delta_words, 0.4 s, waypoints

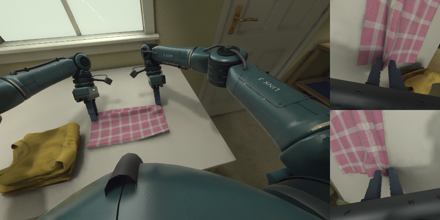R -33 407 413, 12 89 -44, -22 46 86, 16. L -287 404 322, 13 83 -54, 20 -56 -80, 16. Base. Head -14 48. Camera 1229, 0 75 66, 100 0 0

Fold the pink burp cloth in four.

R left 1 up 1 away 5 tipaway 1 L left 3 up 1 away 8 tipaway 0 B500500500
